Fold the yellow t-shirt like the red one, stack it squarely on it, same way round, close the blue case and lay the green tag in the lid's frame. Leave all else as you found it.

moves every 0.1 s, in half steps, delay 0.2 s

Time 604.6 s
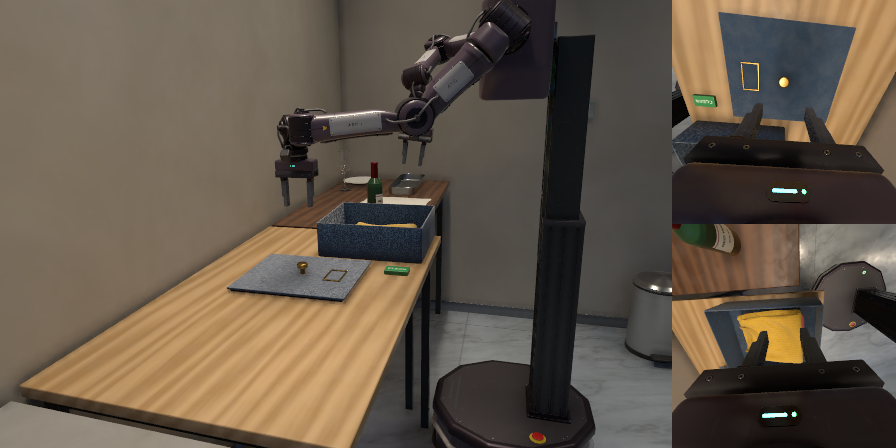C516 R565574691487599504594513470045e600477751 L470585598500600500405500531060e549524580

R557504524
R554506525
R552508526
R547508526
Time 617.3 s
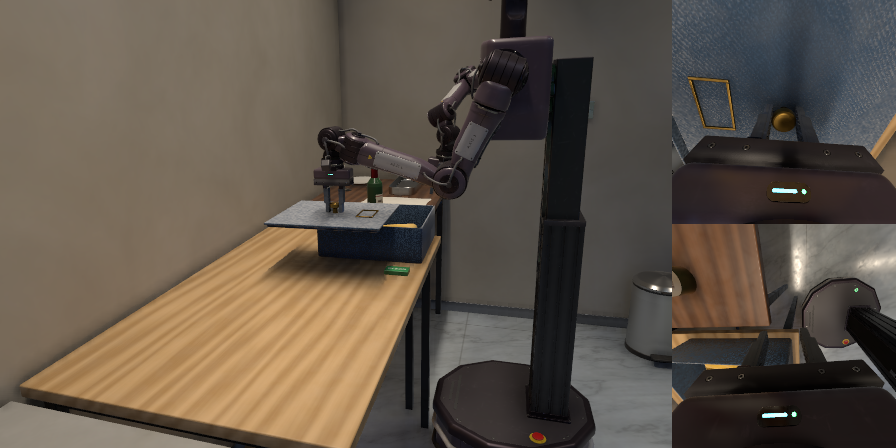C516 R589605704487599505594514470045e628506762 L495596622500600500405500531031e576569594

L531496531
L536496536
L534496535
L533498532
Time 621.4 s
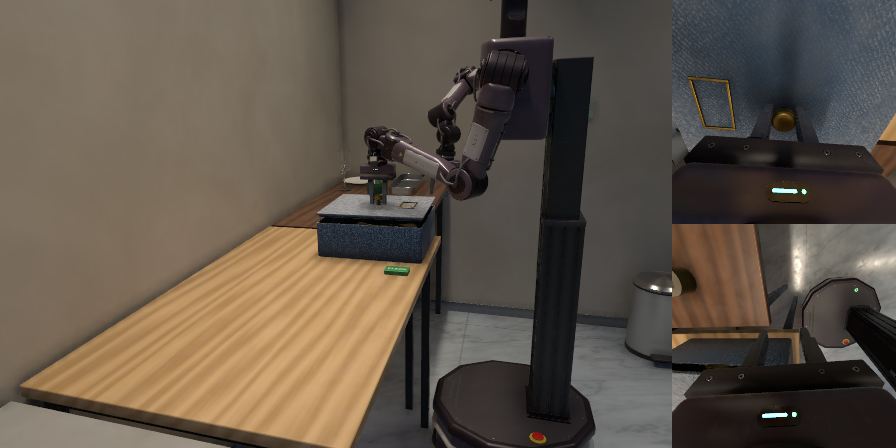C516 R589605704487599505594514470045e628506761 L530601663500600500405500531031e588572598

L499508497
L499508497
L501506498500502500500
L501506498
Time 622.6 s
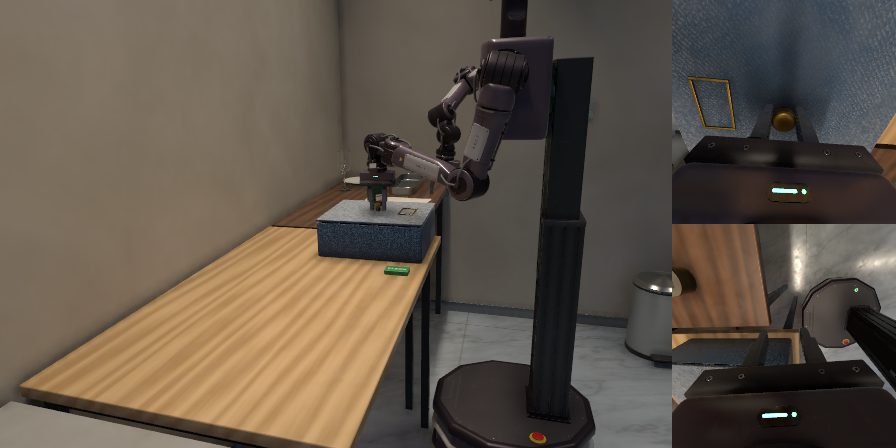C516 R589605704487599505594514470045e628506761 L530607664500600500405500532031e588572597

L502502496
L502504496
L501506498
hold
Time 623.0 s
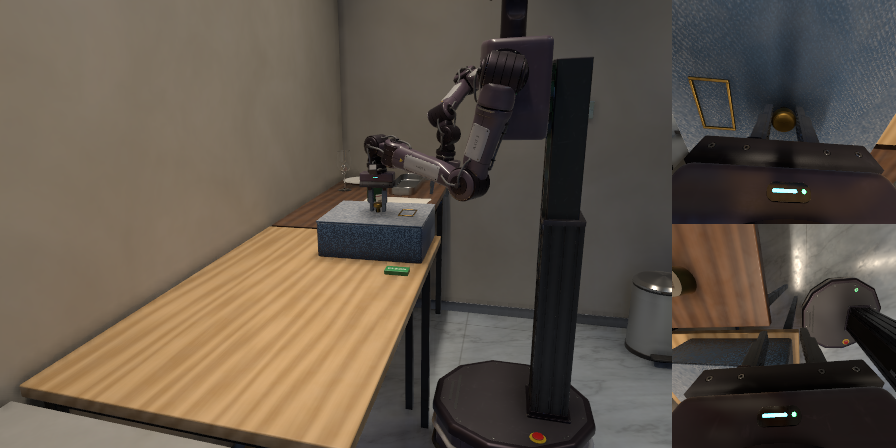C516 R589605704487599505594514470045e628505761 L530607664500600500405500532031e589572597

L501498498
hold
hold
hold
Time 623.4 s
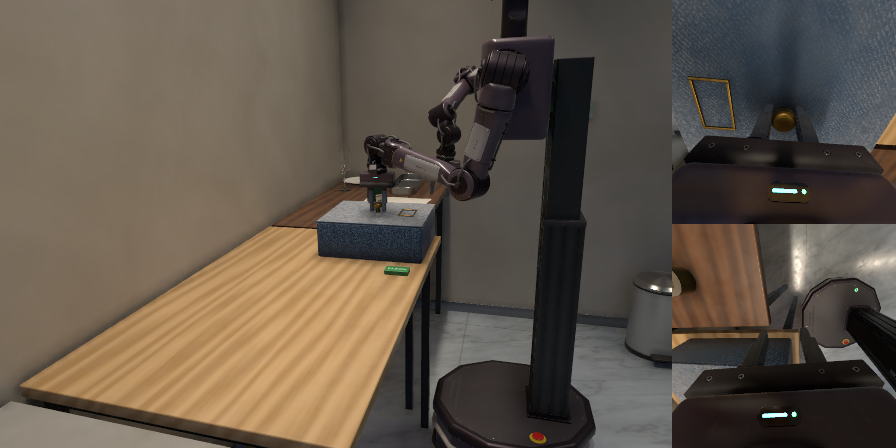C516 R589605704487599505594514470045e628506761 L530607664500600500405500532031e589572597

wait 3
L502504496
L502506496
L502508496
L502510496
hold
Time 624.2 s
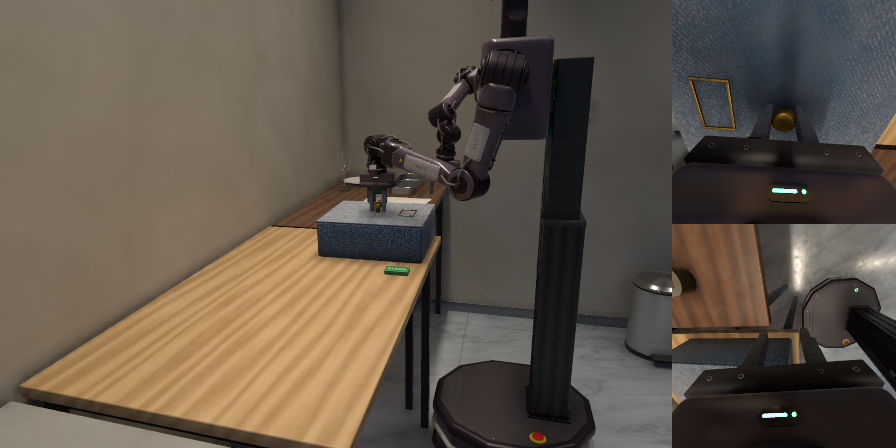C516 R589605704487599505594514470045e628505761 L530608664500600500405500532031e589572597

hold
hold
L502512496
L502510496
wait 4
L501502498500500500535
L502504496
L502506496
hold
hold
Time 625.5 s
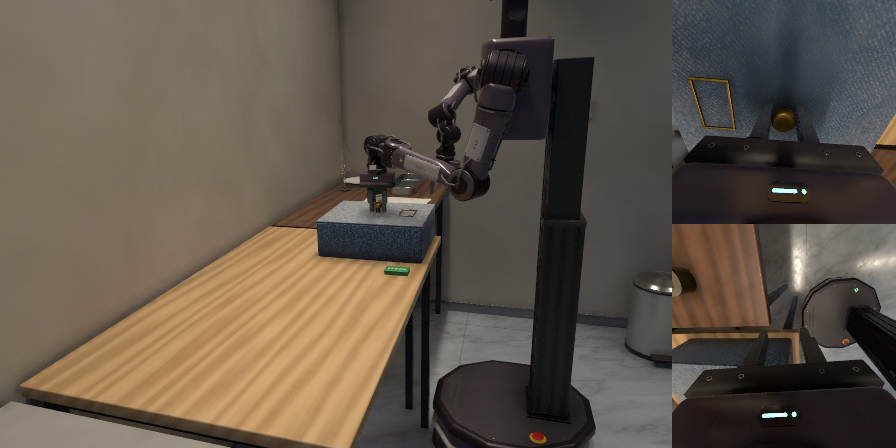C516 R589605704487599505594514470045e628506761 L530608663500600500405501532046e589572597

hold
hold
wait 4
R501494498 L501496498
R501480498e500482500 L501482498e497482501
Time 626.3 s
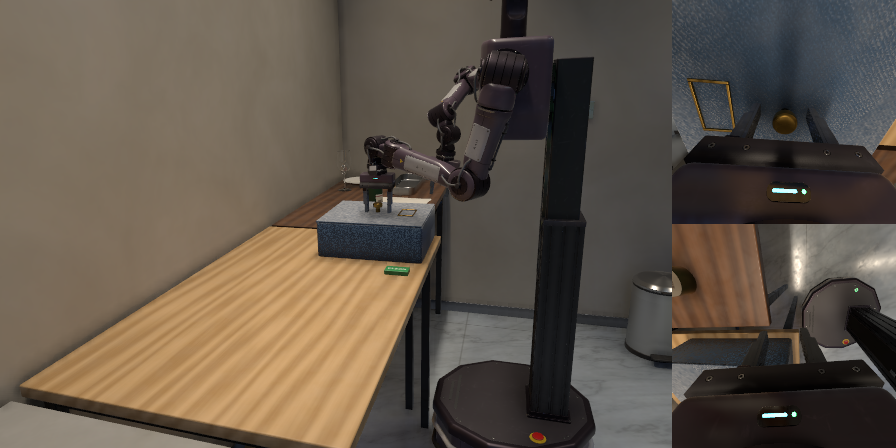C516 R589605704487599505594514470045e628505761 L530608664500600500405500532066e589572597

R502464496e498466499 L501464498e497464501
R502456496e498456499 L501452498e499456502
R504454497e500458500 L502454496e498458504
R501460498e500460500 L502460496e499460502
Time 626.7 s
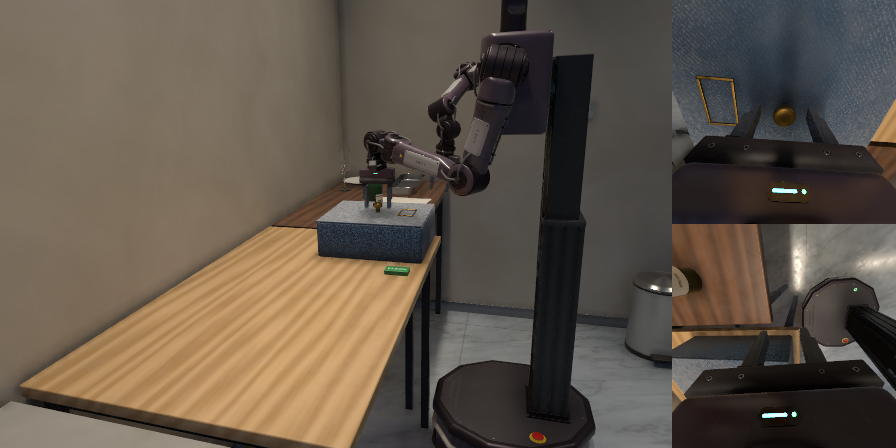C516 R589598704487599505594514470045e628499762 L530602664500600500405500532066e589566597

R501474498e498470499 L501474498e500466500
hold
hold
hold
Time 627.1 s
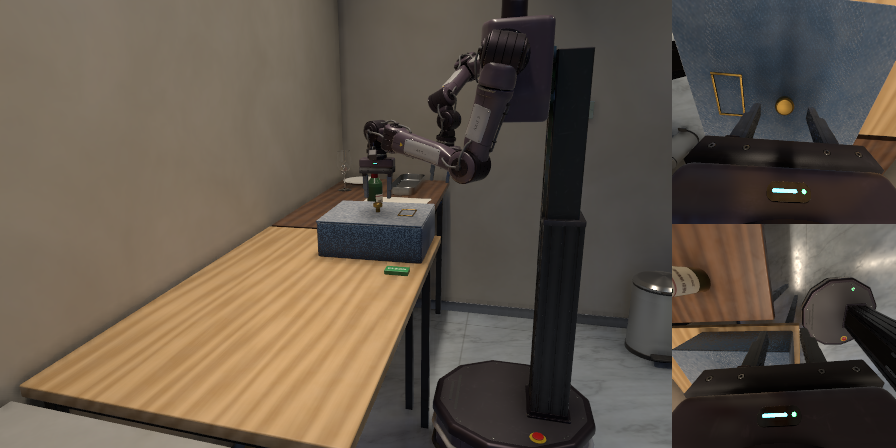C516 R589592704487599505594514470045e628493761 L530596664500600500405500532066e589560597

hold
hold
L502498487500504500500
L500498478500508500500
L499498470502508501500
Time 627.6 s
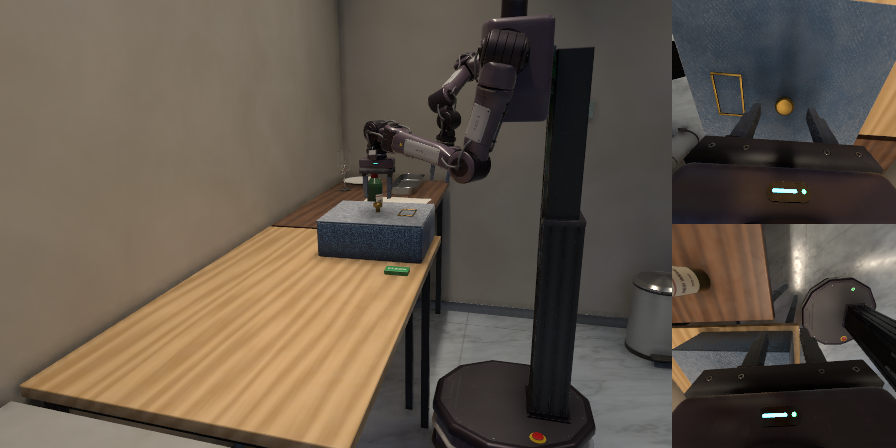C516 R589592704487599505594514470045e628493762 L530596663500600500405500532066e589560597

L498498468500510500500
L498498468500510500500
L500500469500510500500
L501500467500512500500
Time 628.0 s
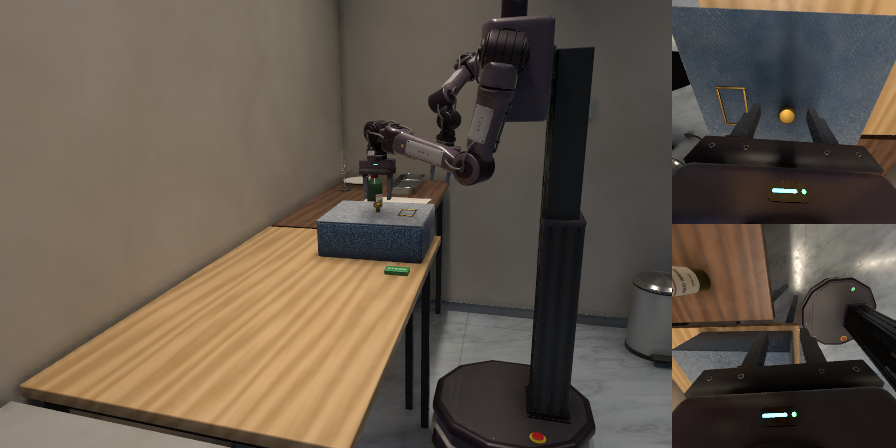C516 R589592704487599505594514470045e628493762 L529596657500600500408500539066e592561593

L500498464500514500500
L501498462500516500500
L502498461499520502500
L503500459500524500500
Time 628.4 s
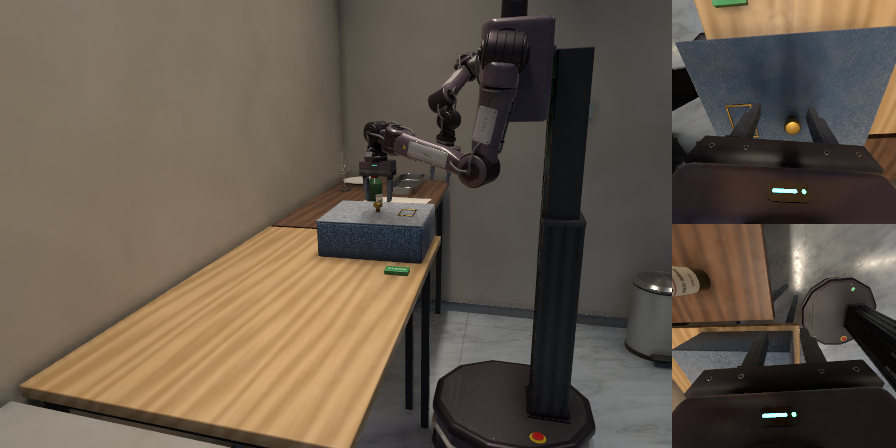C516 R589592704487599505594514470045e628493762 L529596650500600500412500548066e595562591

L504502457500526500500
L506502456500528500500
L507502454500530500500
L507502454500530500500
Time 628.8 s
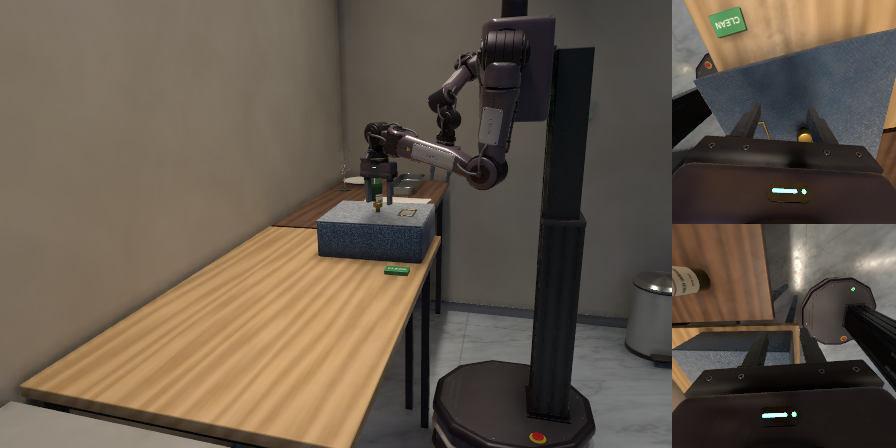C516 R589592704487599505594514470045e628493762 L530596641500600500423500563066e601563588

L507504454500530500500
L508506453500530500500
L508506453500530500500
L510504454500532500500
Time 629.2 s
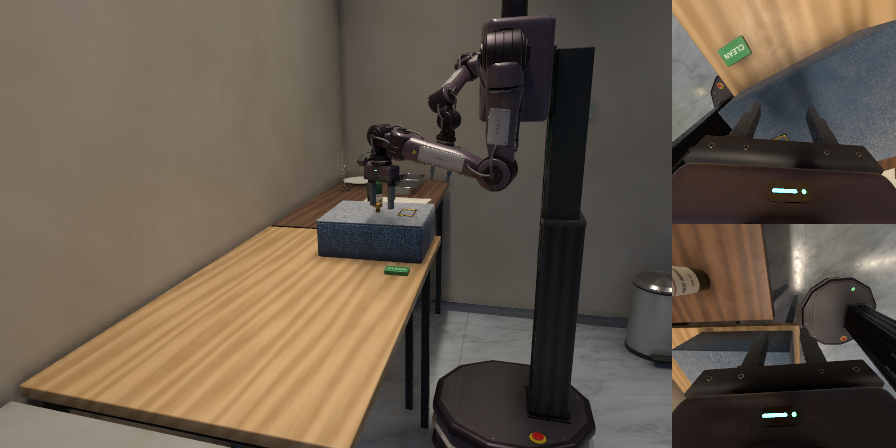C516 R589592704487599505594514470045e628493762 L531597632500600500439500580066e607563586

L509504455499532502500
L509506455499532502500
L509506455500532500500
L512506454500532500500
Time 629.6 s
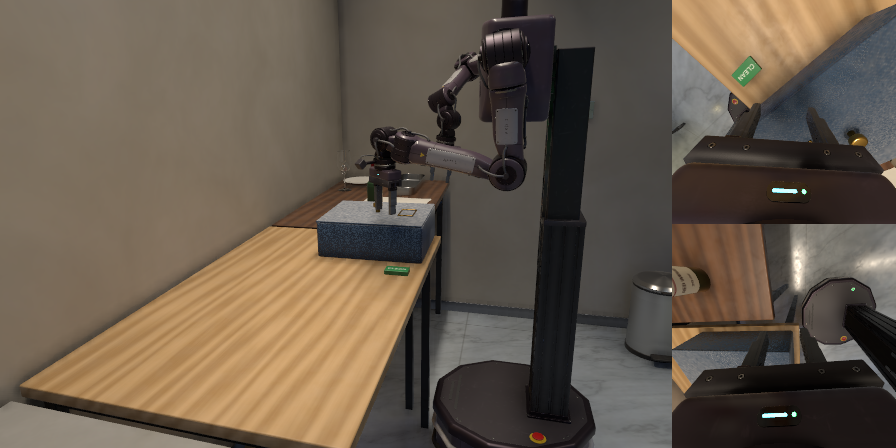C516 R589592704487599505594514470045e628493762 L533598622499600500461500592066e614563585

L512508454500534500500
L512510454500534500500
L511510456500532500500
L511510461500530500500e516496495
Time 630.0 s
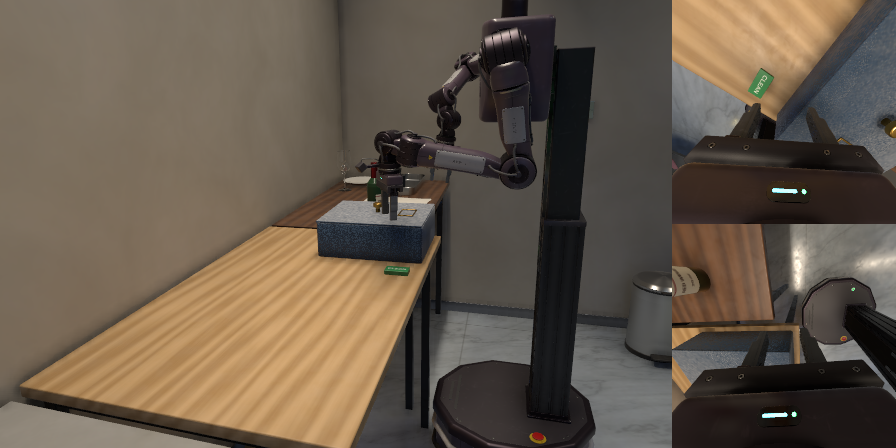C516 R589592704487599505594514470045e628493762 L535600612499600500485499599066e620561587

L509512464500530500500e513498487
L507512468498530499500
L507514477500528500500
L505516485500522500500
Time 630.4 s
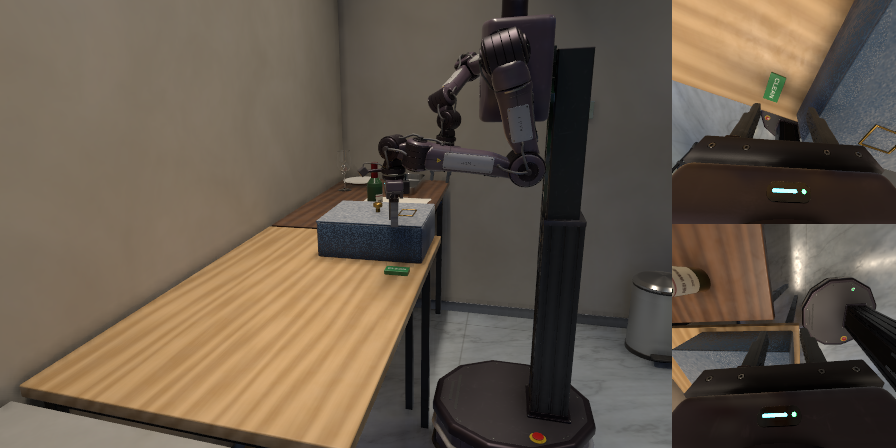C516 R589592704487599505594514470045e628493762 L537603604500600500509500600066e623561586

L505518489499516502500
L505520491499510502500
L505524491500506500500
L503526495500504500500
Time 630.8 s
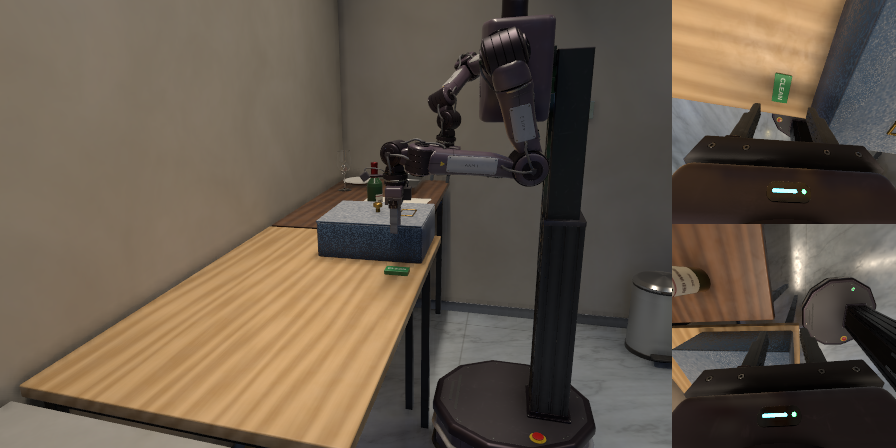C516 R589592704487599505594514470045e628493762 L538606602499600500525500597066e625560585

L503528495500504500500
L503528495
L502528496502504501500
L504528497
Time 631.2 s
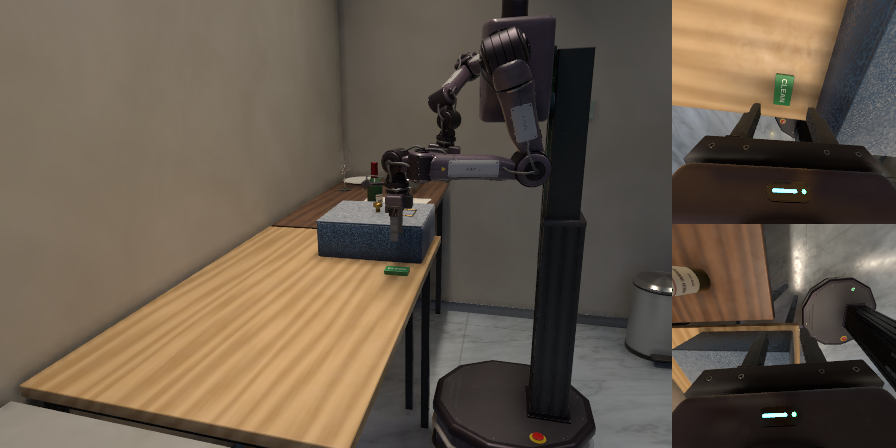C516 R589592704487599505594514470045e628493762 L539613600500600500528500596066e625560581

L502524496500504500500
L501514498
hold
hold
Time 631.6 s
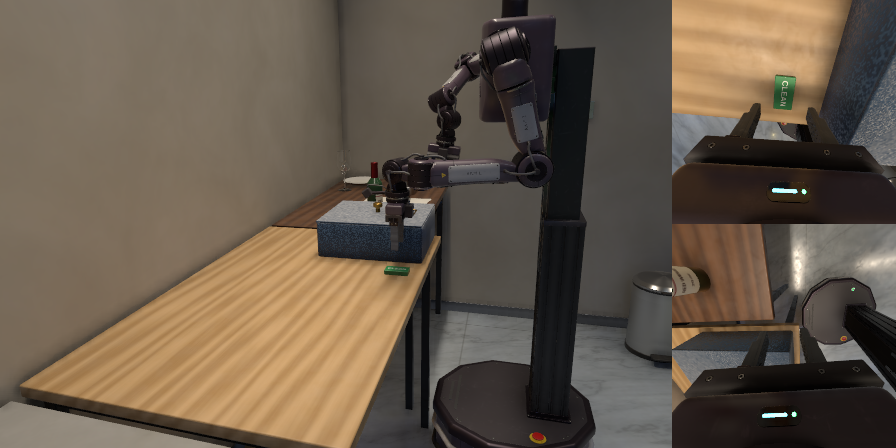C516 R589592704487599505594514470045e628493762 L539618600500600500531500595066e624561579

hold
L503510499
L503524499
L501530498
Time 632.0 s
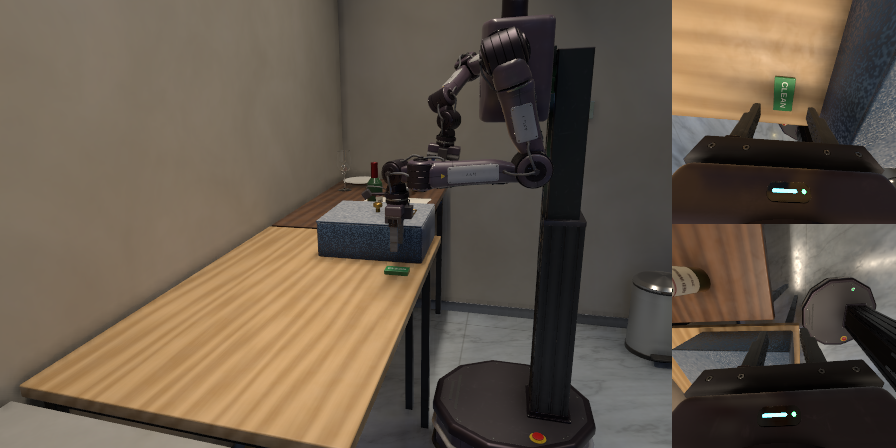C516 R589592704487599505594514470045e628493762 L539619601499600500531500595066e624561578

L500532500
L500534500
L501534498
L503532499
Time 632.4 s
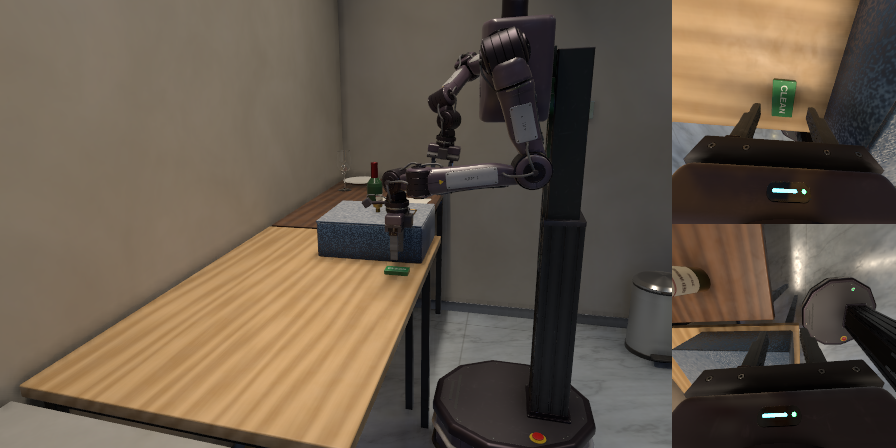C516 R589592704487599505594514470045e628493762 L539627601500600500531500595066e622561573

L501530498
L500526500
L501524498
L501520498
